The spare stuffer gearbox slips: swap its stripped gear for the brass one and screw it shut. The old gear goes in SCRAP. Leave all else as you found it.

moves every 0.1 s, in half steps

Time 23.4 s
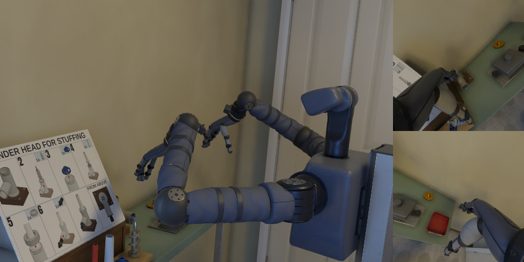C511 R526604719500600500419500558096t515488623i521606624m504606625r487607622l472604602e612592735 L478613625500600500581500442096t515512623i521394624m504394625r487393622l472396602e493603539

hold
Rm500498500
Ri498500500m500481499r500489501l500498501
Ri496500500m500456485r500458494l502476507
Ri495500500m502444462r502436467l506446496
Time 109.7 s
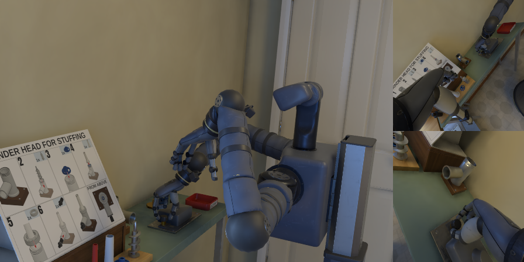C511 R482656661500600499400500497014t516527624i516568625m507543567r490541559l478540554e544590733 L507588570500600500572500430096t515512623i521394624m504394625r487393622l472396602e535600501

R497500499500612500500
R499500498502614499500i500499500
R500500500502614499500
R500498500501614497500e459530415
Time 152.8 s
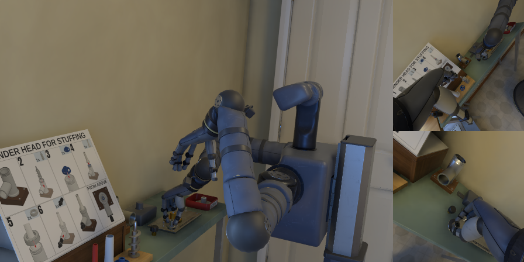C511 R489651647499600500409499541005t515532624i516561625m507544564r490542557l479541552e532600715 L507588570500600500571500430096t515512623i521394624m504394625r487393622l472396602e535600502

R511470603t502513496i502488496r500501499l500501499
R513476608t502514495i502486495
R513484608t502516495i502485495r500501499
R510490605i502484494m500500499
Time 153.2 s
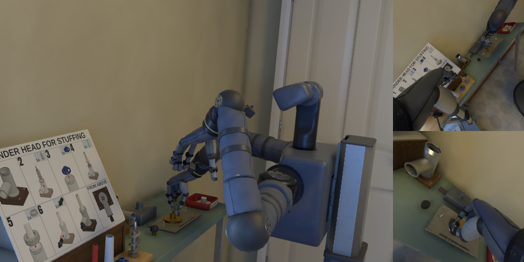C511 R492646669499600500409499541004t515534624i516560625m507545563r490543556l478542551e545597735 L507588570500600500571500430096t515512623i521394624m504394625r487393622l472396602e535600501

R509498597t502516495
R509508576
R507512553
R504508526
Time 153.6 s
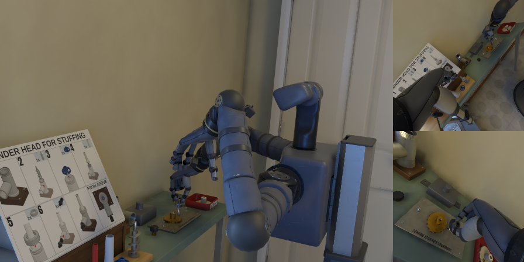C511 R494647686499600500409499541004t515534624i516560625m507545563r490543556l478542551e557598747 L507588570500600500572500430096t515512623i521394624m504394625r487393622l472396602e535600501

hold
hold
hold
R500500500
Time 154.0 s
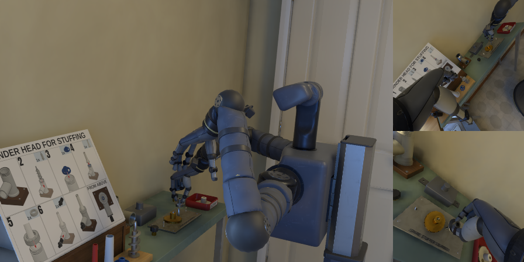C511 R494648687499600500409499541004t515534624i516560625m507545563r490543556l478542551e558599748 L507588570500600500572500430096t515512623i521394624m504394625r487393622l472396602e535600501

R497502499499502498500
R497504497
R499506496
R499508498
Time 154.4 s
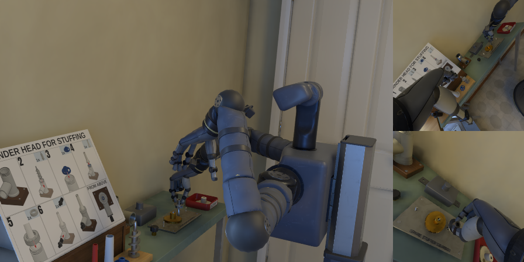C511 R493649687500600500409500542004t515534624i516560625m507545563r490543556l478542551e557599747 L507588570500600500571500430096t515512623i521394624m504394625r487393622l472396602e535600501

R500510500
R501510502
R500510500
R502512499
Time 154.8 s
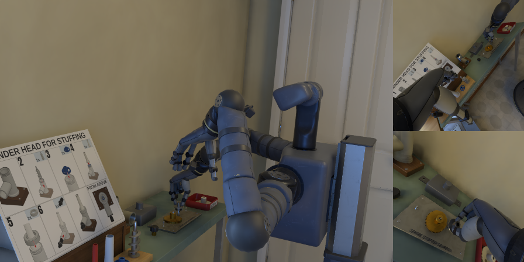C511 R493651687500600500409500542004t515534624i516560625m507545563r490543556l478542551e557600747 L507588570500600500571500430096t515512623i521394624m504394625r487393622l472396602e535600501

R502512499
R500510500
R500510500
R500510500
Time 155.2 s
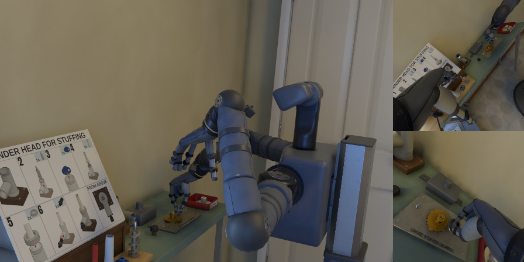C511 R493654687500600500409501542004t515534624i516560625m507545563r490543556l478542551e557601747 L507588570500600500571500430096t515512623i521394624m504394625r487393622l472396602e535600501

R500510500
R500510500
R500512500
R500512500
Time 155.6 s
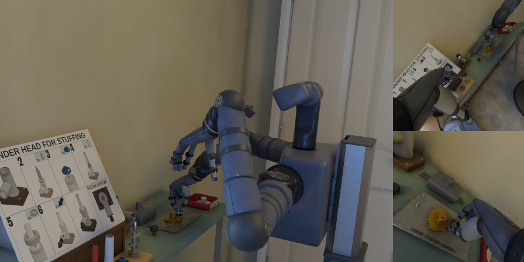C511 R493656687500600500409500542004t515534624i516560625m507545563r490543556l478542551e557603747 L507588570500600500571500430096t515512623i521394624m504394625r487393622l472396602e535600501

R500510500
R500508500
R500506500
hold
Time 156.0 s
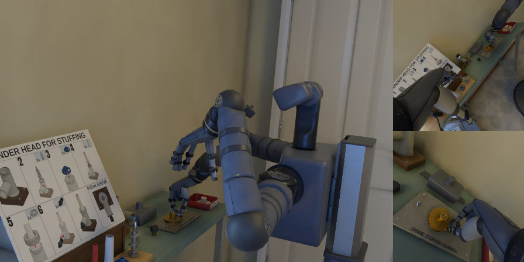C511 R493658687500600500409500542004t515534624i516560625m507545563r490543556l478542551e557604747 L507588570500600500571500430096t515512623i521394624m504394625r487393622l472396602e535600501

hold
Rt501512496i502488496
R500498500t500504499i500496499
Rt500499500i500501500
R500494500t500498500i500502500
R502480499t500497500i500503500
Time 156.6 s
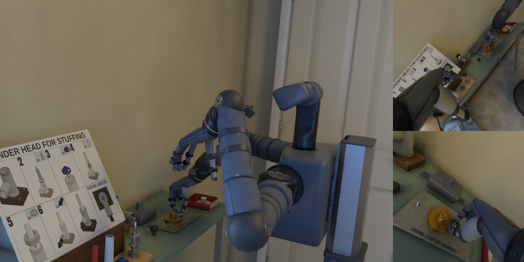C511 R493657687500600500409500542007t515531624i516562625m507545563r490543556l478542551e557604747 L507588570500600500572500430096t515512623i521394624m504394625r487393622l472396602e535600501

R498464501t500496500i500504500
R484456497t500490500i499510500m500499505r500498503l501498502
R466456494t500491500m500499504r500498506l500499503
R445464489500498500500i500507500m499500506r500499504l501498506
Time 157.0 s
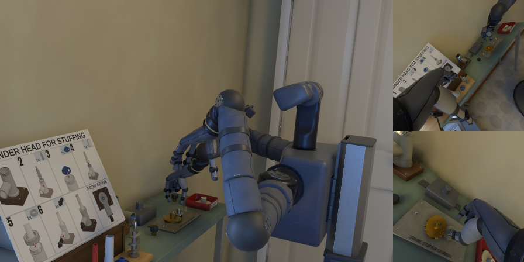C511 R488648686500600500409500542021t515522624i515571625m507544566r490541560l478541553e555599745 L507588570500600500572500430096t515512623i521394624m504394625r487393622l472396602e535600501

R423472484t500497500i500503500m499500506r500500503l500499505
R412482482m499500506r500500502l500499502
R409488481m500500502l500500502
R415492483500498500500m500500502r500500502
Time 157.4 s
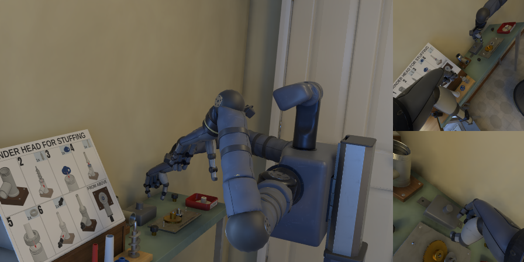C511 R470644682501600500409501541024t515520624i515573625m506544572r490541563l478539557e546597736 L507588570500600500572500430096t515512623i521394624m504394625r487393622l472396602e535600501

R424494486m500500502r500500502
R440498488r500500502l500500502
R459500492r500500502
R479502495m500500501l501500501
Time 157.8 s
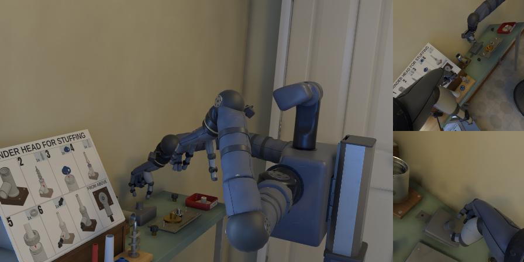C511 R458644680501600500409501540024t515520624i515574625m506543574r490541565l478539560e539597728 L507588570500600500571500430096t515512623i521394624m504394625r487393622l472396602e535600501

Rr500499501
R501500502
hold
hold
hold
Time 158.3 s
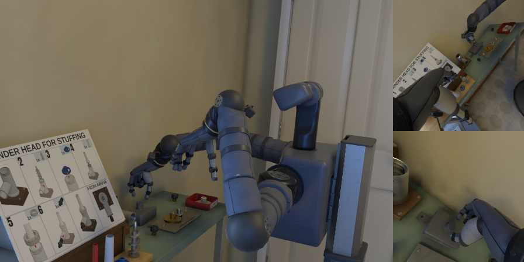C511 R458644680501600500409501540023t515520624i515574625m506543574r490540566l479540560e539597727 L507588570500600500571500430096t515512623i521394624m504394625r487393622l472396602e535600501

R501512497501498502500
R501526497
R502534499500498500500
R500532500500498500500t500504500i500496500
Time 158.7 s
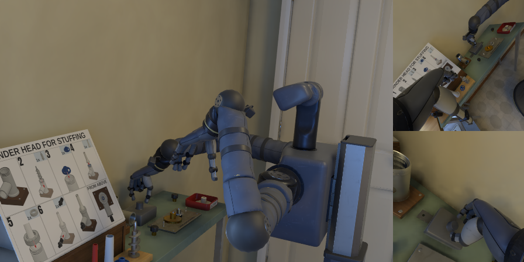C511 R458648679500600500408500539023t515520624i515574625m506543574r490540566l479540560e539599727 L507588570500600500572500430096t515512623i521394624m504394625r487393622l472396602e535600501

R500526500t500505500i500495500
R500518500
R500508500t500504500i500495500
R500502500t500504500i500495500
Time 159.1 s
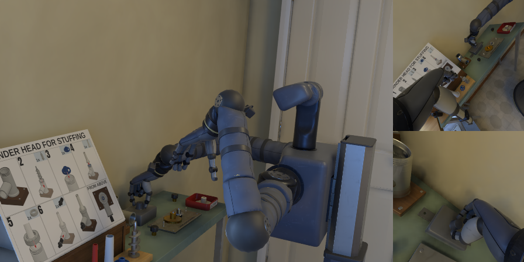C511 R458652679500600500408500539016t515525624i515569625m506543574r490540566l479540560e539601728 L507588570500600500572500430096t515512623i521394624m504394625r487393622l472396602e535600501

Rt500504500i500495500
Rt500504500i500495500
Rt500501500i500499500
Rt501506498i501493498m500500499r500500499l500500499
Rt501513496i502487495m500500497r500500497l500500497
Rt501517495i502483494
Rm500500497r500500497
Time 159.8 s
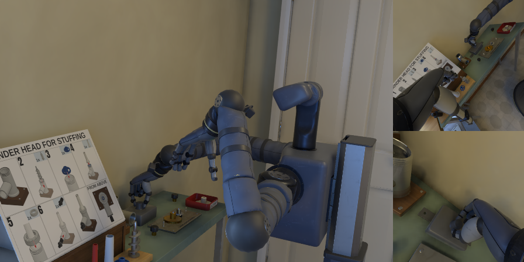C511 R458652679500600500408500539010t515529624i515564625m506544572r490540563l479540557e539601727 L507588570500600500572500430096t515512623i521394624m504394625r487393622l472396602e535600501

Rm500500497r500500497l501500498
Rm500500497l501501498
R501496502m500500497r500500497l501501498
R503490501m500500497r500500497l500500498
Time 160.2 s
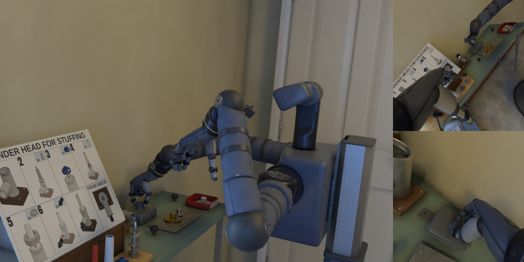C511 R458652679500600500408500539010t515529624i515564625m506544568r490540560l479540555e539601728 L507588570500600500572500430096t515512623i521394624m504394625r487393622l472396602e535600501

R506478500
R515466499m500500497r500501498l500500498
R530458501
R548454503500502500500m500500497r500501498l500501498
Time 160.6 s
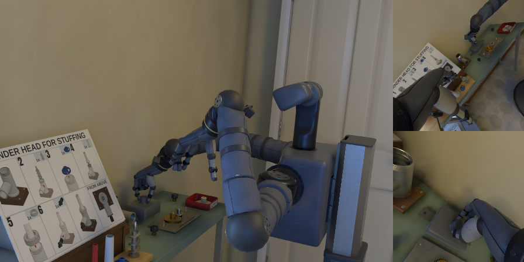C511 R463645679500600500408500539010t515529624i515564625m506544565r490541558l479540552e540598730 L507588570500600500571500430096t515512623i521394624m504394625r487393622l472396602e535600501

R566456505
R582462503
R591470504t502516495m500501499r499502499l500501499
R591480504500502500500e536496540
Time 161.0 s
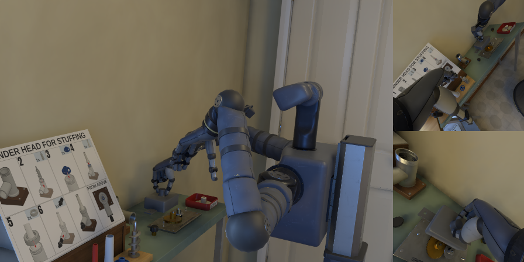C511 R480638680499600500408499540010t515529624i515564625m506544563r490542556l478541551e547593738 L507588570500600500571500430096t515512623i521394624m504394625r487393622l472396602e535600501

R579502505
R559522503
R532530501
R511530500
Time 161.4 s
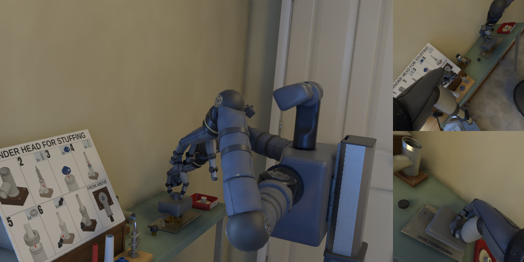C511 R491643681499600500409499540010t515529624i515564625m506545563r490543556l478542551e552596743 L507588570500600500572500430096t515512623i521394624m504394625r487393622l472396602e535600501

R500518500
R500506500
hold
hold
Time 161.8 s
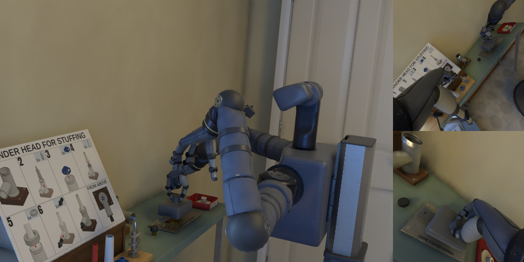C511 R491644681499600500409499541010t515529624i515564625m506545563r490543556l478542551e552597743 L507588570500600500571500430096t515512623i521394624m504394625r487393622l472396602e535600501

hold
R502500499499502498500
R503502497
R503504497
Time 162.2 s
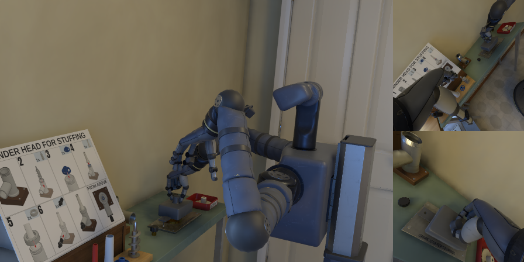C511 R491645680500600500409500541010t515529624i515564625m506545563r490543556l478542551e552597743 L507588570500600500571500430096t515512623i521394624m504394625r487393622l472396602e535600501

R502506499
R501508502
R500510500
R500510500
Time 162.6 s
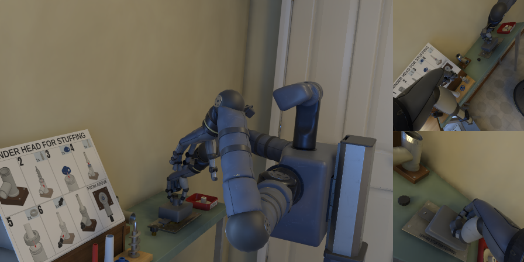C511 R491647680500600500409500541010t515529624i515564625m506545563r490543556l478542551e552598743 L507588570500600500571500430096t515512623i521394624m504394625r487393622l472396602e535600501

R500508500
R502508499
R502508499
R500508500
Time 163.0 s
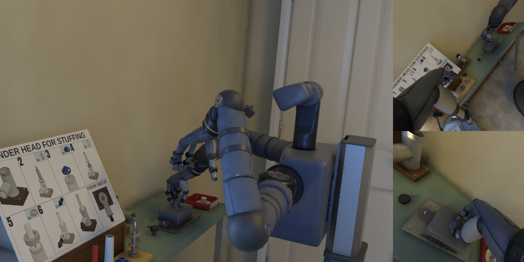C511 R491649680500600500409500541010t515529624i515564625m506545563r490543556l478542551e552600743 L507588570500600500571500430096t515512623i521394624m504394625r487393622l472396602e535600501

R500508500
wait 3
R500500500t500508498i501492498
R500498500t500499500i500499500
Rt500499500i500502500
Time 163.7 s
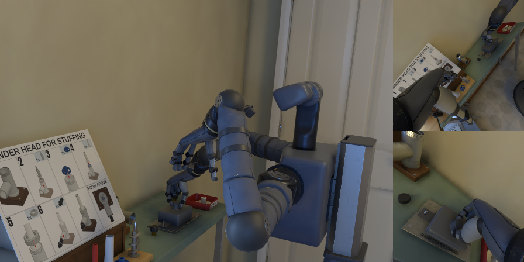C511 R491650680500600500409500541012t515528624i515565625m506545563r490543556l478542551e552600743 L507588570500600500571500430096t515512623i521394624m504394625r487393622l472396602e535600501

R503496501t500497500i500503500
R503490501t500497500i500503500
R500484500t500494500i500506500m500499503r500499502l500499501
R500478500m500499506r501497503l501497503
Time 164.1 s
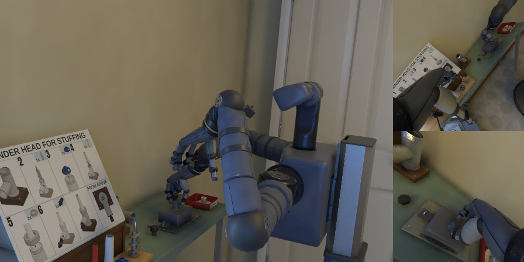C511 R491648680500600500409500541019t515523624i515570625m506544564r490542557l478541551e552599743 L507588570500600500571500430096t515512623i521394624m504394625r487393622l472396602e535600501

R500474504t500497500i500503500m500500507r500498506l500499504
R499470526i500501500m500500506r500499504l500499503
R498474552m500500506r500500503l500501504
R497486578m500500502r500500502l501499504
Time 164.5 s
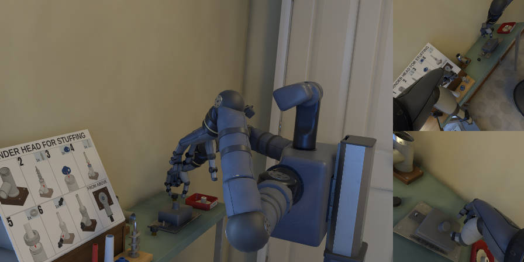C511 R491642688500600500409500541022t515521624i515572625m506543572r490540562l478540556e556596746 L507588570500600500571500430096t515512623i521394624m504394625r487393622l472396602e535600501

R494502596m500500502r500500502l501499504
R493512605m500500502r500500502
R495518607r500500502
R495522607r500500502
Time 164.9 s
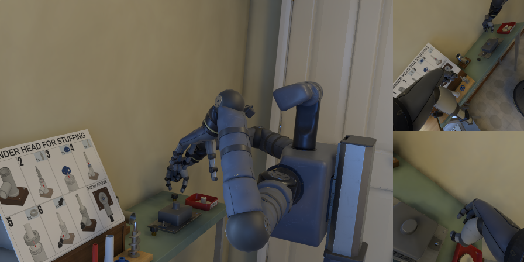C511 R490645710500600500409501541022t515521624i515572625m506543574r490540564l479539559e570599755 L507588570500600500571500430096t515512623i521394624m504394625r487393622l472396602e535600501

R495524605r500500502
R494522598
R496522591
R497518572
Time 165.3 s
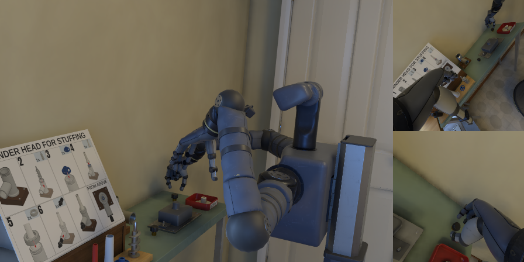C511 R488650731500600500409501541022t515521624i515572625m506543574r490540566l479539559e581602760 L507588570500600500572500430096t515512623i521394624m504394625r487393622l472396602e535600501

R498512550
R498506524
hold
hold
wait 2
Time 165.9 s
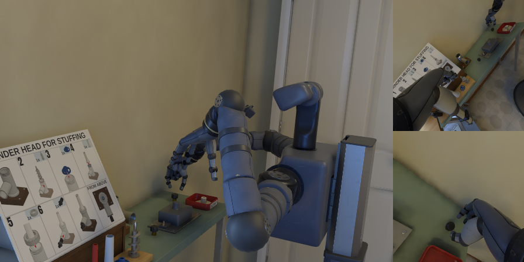C511 R488651735500600500409500541022t515521624i515572625m506543574r490540566l479539559e584603761 L507588570500600500572500430096t515512623i521394624m504394625r487393622l472396602e535600501

hold
R499498498
hold
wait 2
R499518503
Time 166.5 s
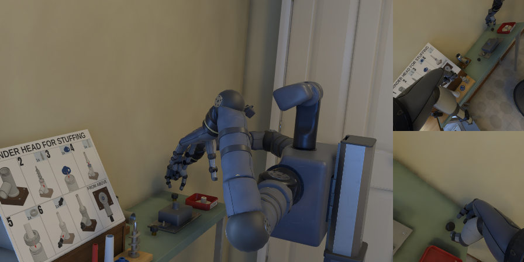C511 R488651735500600500409500541022t515521624i515572625m506543574r490540566l479539559e584603761 L507588570500600500571500430096t515512623i521394624m504394625r487393622l472396602e535600501

R499534503
R498538501
R500530500t500504500i500497500
R500522500i500496500
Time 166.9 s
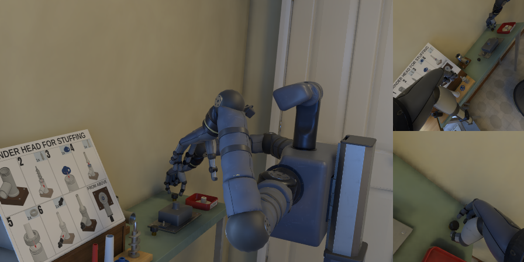C511 R488658735500600500409500541021t515522624i515572625m506543574r490540566l479539559e583606761 L507588570500600500571500430096t515512623i521394624m504394625r487393622l472396602e535600501

R502514499t500504500i500496500
R502508499500502500500t500504500i500496500
Ri500496500
Rt500503500i500496500
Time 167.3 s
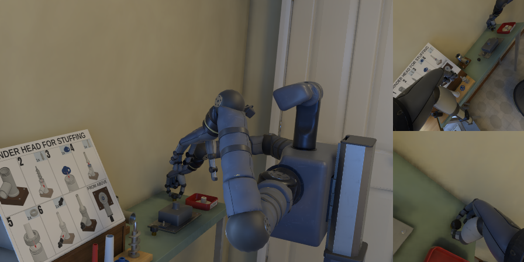C511 R488660735500600500409500542014t515527624i515567625m507543574r490540566l479539559e583607761 L507588570500600500571500430096t515512623i521394624m504394625r487393622l472396602e535600501

Ri500498500
Rt501509498i501491498m500500498r500501498l500500499
Rt502516495i503484495m500500497r500500497l501500497
Rt502519494i503481494m500500497
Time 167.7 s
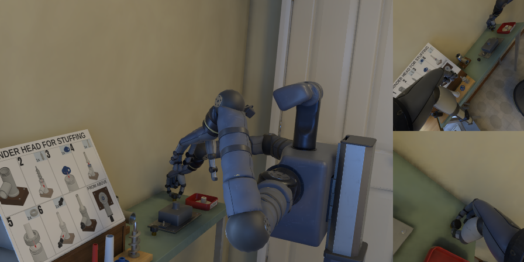C511 R488660735500600500409500542011t515529624i516565625m507544572r490540564l479539557e583607761 L507588570500600500572500430096t515512623i521394624m504394625r487393622l472396602e535600501

Rt502519494i503480493m500500497r500500497
R500498500m500500497r500500497l501500497
R500496500m500500497
R500492500500498500500m500500497r500500497
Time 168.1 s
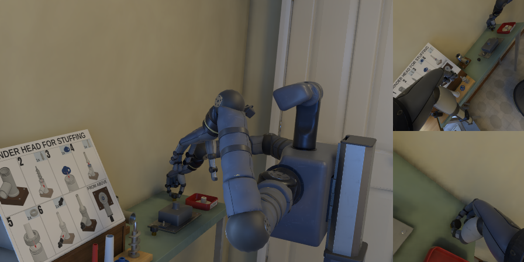C511 R488660735500600500409500542010t515529624i516565625m507544569r490540561l480539555e583606761 L507588570500600500572500430096t515512623i521394624m504394625r487393622l472396602e535600501

R501484497500486500500m500500497r500500497l500500498
R503476490500474500500
R507472480500468500500m500500497r500501498l500501498
R510472470500468500500
